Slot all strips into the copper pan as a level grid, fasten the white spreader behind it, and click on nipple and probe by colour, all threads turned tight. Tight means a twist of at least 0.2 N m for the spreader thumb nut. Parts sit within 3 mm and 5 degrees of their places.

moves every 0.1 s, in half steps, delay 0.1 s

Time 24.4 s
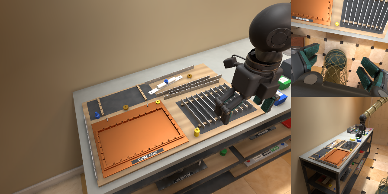C543 R558596330501600500596499527112e648469291

hold
B502500504
B508500515
B515500530
R494504502 B522501544
B528501555
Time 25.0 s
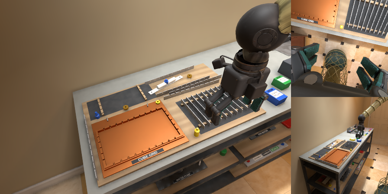C543 R545596331500600500594500535112e638469299

B533502563
B536502570
R497500500 B537502571
B537502570
B535502566
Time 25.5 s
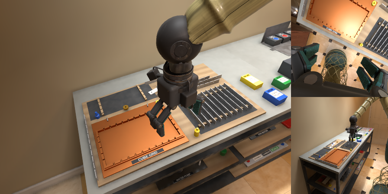C543 R505596326501600500582499557112e603469319

B530502558
B525501547
R502498499 B519501534
B511501521
R504498502
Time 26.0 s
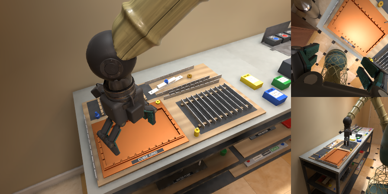C543 R481596318501600500572499570112e581469326

hold
hold
hold
hold
hold
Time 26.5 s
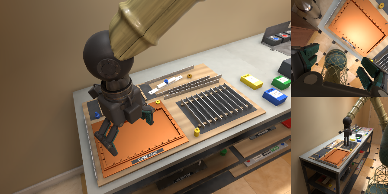C543 R481596318501600500572499570112e579469327

hold
hold
hold
R506506521500494500500
R515514547500488500500
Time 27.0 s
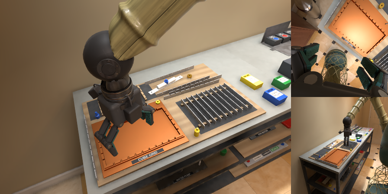C543 R481596318501600500571499570112e579469327

R522522572500484500500
R526528587500480500460
R529530594500476500460e530530576
R529530597502474499460e533534576
R528530600502476499460e533534571
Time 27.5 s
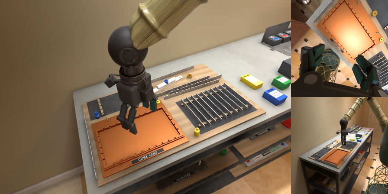C543 R489603343501600500555500584069e587477346

R529530597501476502460e534534565
R529528597501476502460e535536564
R529528597502476499480e533538561
R528530600502476499500e533540558
R529530597503476500500e535542557
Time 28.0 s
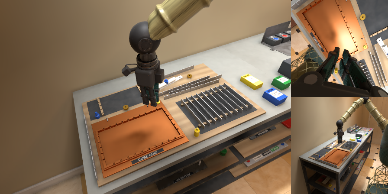C543 R497612370501600500534500594012e597488364

R529530597503476500500
R529530597500476500500
R529530597500476500500
R530530599503476500500e533546545
R530530596503476500500e532548544
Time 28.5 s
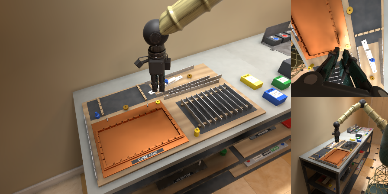C543 R505620397500600500511500599012e607500378

R527528596503476500500e528550542
R527528596502476499500
R529530597500476500500
R529530597501476502500
R529530597503476500500e521550532
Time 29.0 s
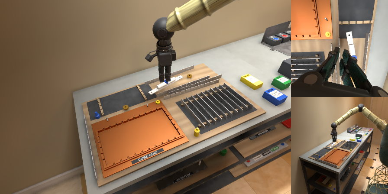C543 R514628424500600500488500599012e614514389

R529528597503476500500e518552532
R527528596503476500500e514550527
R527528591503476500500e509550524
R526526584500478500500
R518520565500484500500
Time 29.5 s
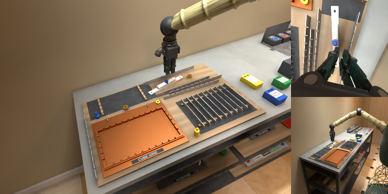C543 R522636449500600500466500594012e617529396

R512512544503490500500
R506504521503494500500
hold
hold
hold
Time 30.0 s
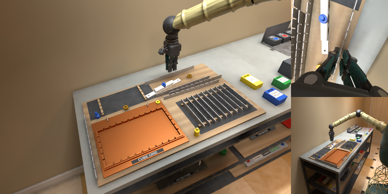C543 R524638455500600501461499592012e617532398

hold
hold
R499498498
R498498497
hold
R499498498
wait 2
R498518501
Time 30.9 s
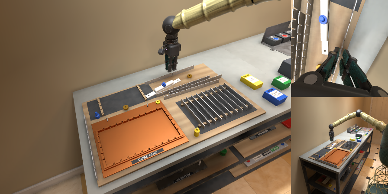C543 R523638455500600501461499592012e617531398

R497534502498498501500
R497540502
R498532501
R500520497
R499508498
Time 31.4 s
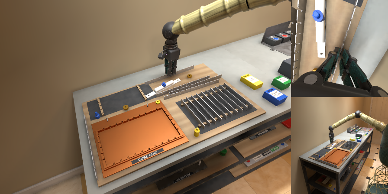C543 R523646456500600500460500592012e615535399

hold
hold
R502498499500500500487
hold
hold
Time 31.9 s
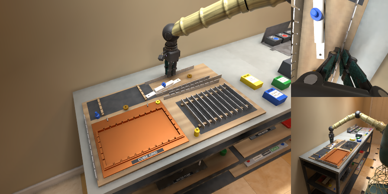C543 R523647456500600500460500592001e615536399

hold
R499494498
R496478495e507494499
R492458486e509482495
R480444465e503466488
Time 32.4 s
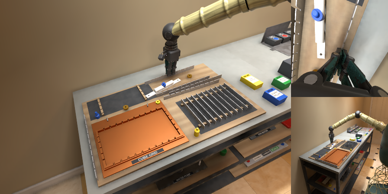C543 R523646456500600500460500592001e615535399

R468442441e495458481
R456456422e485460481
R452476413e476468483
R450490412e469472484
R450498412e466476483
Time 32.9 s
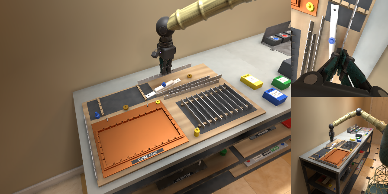C543 R512634437500600501460499592001e611524394

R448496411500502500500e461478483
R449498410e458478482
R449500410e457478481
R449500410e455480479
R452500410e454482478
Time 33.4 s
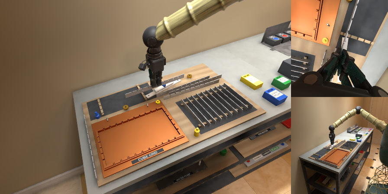C543 R499634416500600501461499592001e602518389

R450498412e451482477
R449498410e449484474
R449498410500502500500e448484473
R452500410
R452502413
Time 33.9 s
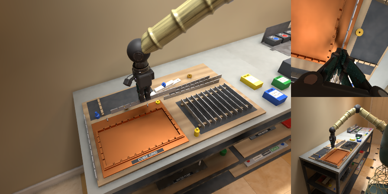C543 R484634389500600501462499592001e585512381

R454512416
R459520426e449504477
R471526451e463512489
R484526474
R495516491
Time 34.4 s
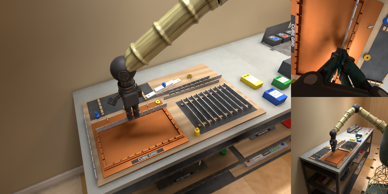C543 R474639371500600501462499592001e572513375

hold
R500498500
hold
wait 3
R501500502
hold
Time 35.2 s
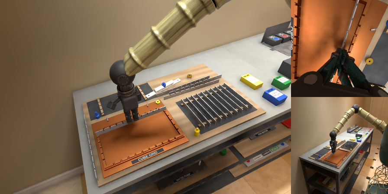C543 R473641370500600501462499592001e572513375

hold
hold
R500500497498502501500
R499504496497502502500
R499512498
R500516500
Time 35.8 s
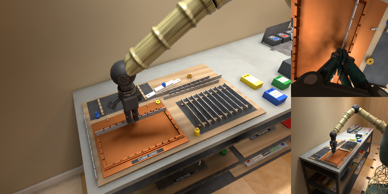C543 R473641370499600500463500593001e572514376

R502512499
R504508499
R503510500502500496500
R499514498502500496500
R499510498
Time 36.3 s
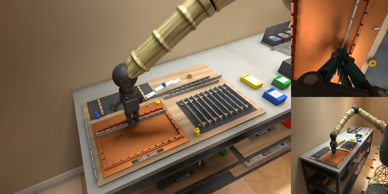C543 R474645370500600500462500593001e570516376

hold
hold
R500504500500502500510
R500504500500502500507
R500502500500500500500
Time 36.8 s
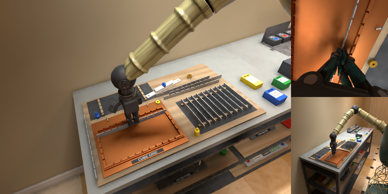C543 R474646370500600501463500593016e569516376

hold
R499486498
R498462497500502500500
R477450487500524500500
R445454472500558500500e457474455
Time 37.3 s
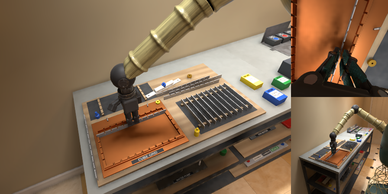C543 R473642370500600500463500593013e570514375

R417470456500582500500e425480434
R403488452500594500500e407488421
R402498450500600500500e400496413
R403500452500602500500e402504409
R405506451500598500500e408512410
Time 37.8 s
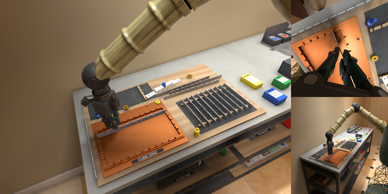C543 R449635359501600500546499589013e545510352

R409514453501594502500e413522413
R427520463501576502500
R453524476501550502500
R478520489500526503500
R495512497
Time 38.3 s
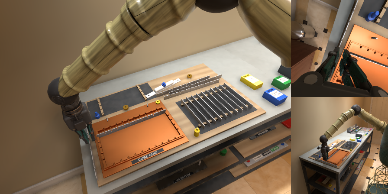C543 R430639349501600501591498542013e529515337

hold
R500500500500500500500
hold
hold
R500508503
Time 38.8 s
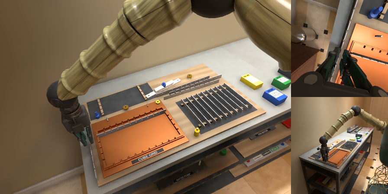C543 R429641349501600500592499538013e528516336

R498518504
R497528502
R498530501
R500520500
R500508500500502500487
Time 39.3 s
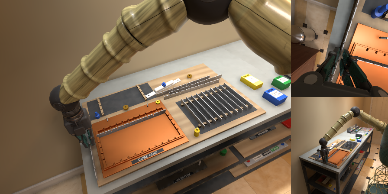C543 R429647350501600500592499538013e526520337

hold
hold
hold
R502496499
R503476500
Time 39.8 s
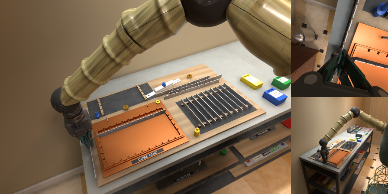C543 R429648350501600500593499538001e526520337

R507452502500506500500
R522430505500522500500
R540424509500538500500e540434486
R554444516502550499500e540436486
R562470520499556498500e532446482
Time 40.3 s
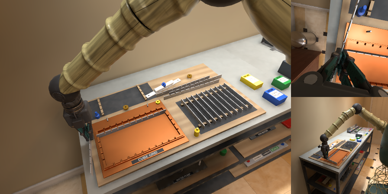C543 R434634351500600501597500522001e532509334

R562488520499560498500e527454479
R562496520500560500500
R562498520502560499500
R563498519500560500500
R561498518500558500500
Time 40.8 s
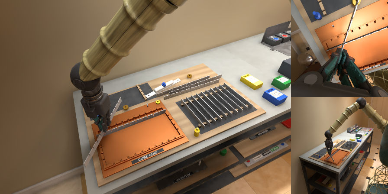C543 R452630357500600501592500461001e540495327

R562500520499558498500
R563502519499560498500e514476479
R562506520502560499500e511480478
R561522518502556499500
R552534515500550500500
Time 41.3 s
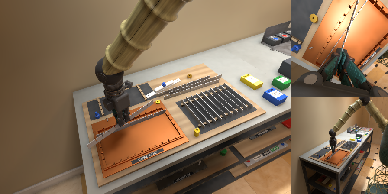C543 R470632362500600500556500417001e544489321

R533540509500532500500
R515538506502514499500
R506524501
R502506499500502500500
hold
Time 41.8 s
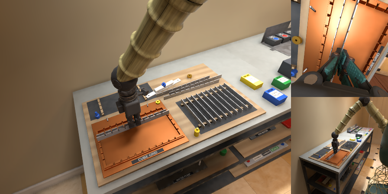C543 R476641364501600501538500407001e541491320

hold
R500502503500498497500
R500506503502498496500
R500512500
R500514497
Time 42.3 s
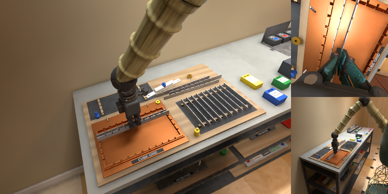C543 R476641364502600501538500408001e540492320

R499510498
R496506498
R499508498
R500512500500500503500
R501508502
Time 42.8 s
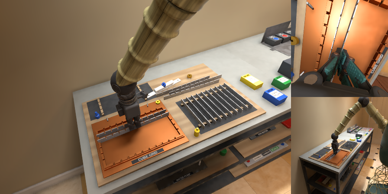C543 R476645364502600501538500408001e538494321

hold
hold
hold
R500502500500498500510
R500502500500498500507
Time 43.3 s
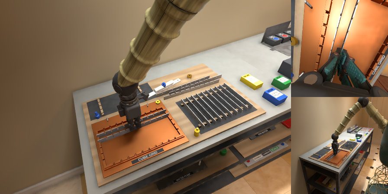C543 R476645364501600501538500408001e539494322

hold
hold
R502486499500498500500
R504464505500492500500
R511446517500472500500
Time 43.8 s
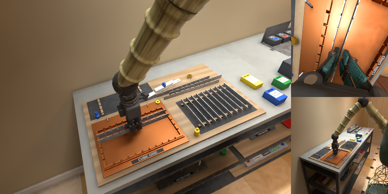C543 R476644364501600501540500408013e540492322

R520440535499440498500e565470553
R527452550499416498500e577480584
R532474559500404500500e576494596
R532490559500400500500e573508598
R530496558500400500500e573520598
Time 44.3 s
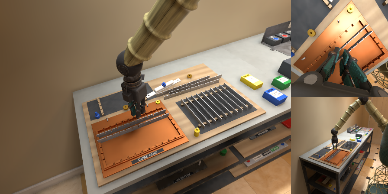C543 R482632374501600501584500446013e556487337

R532498556500400500500e573526595
R533500558500400500500e573530592
R532500556500400500500e572534588
R531500555502400499500e573540582
R532500556502400499500
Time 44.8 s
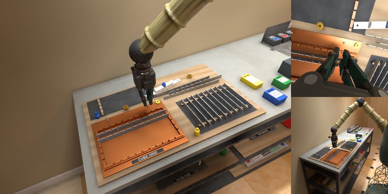C543 R491632390500600500592500538013e577495362

R534500555500400500500
R534500555500400500500
R532502556500400500500e570554562
R531508555500402500500e564558559
R532516554502406499500e555556550
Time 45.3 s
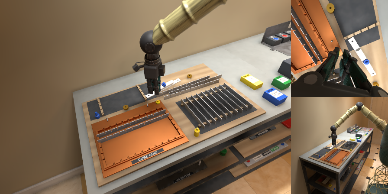C543 R501632406500600500513500599013e600511384

R526524543502422499500
R516532526500450500500
R506526511500476500500
R501514502500492500500
hold
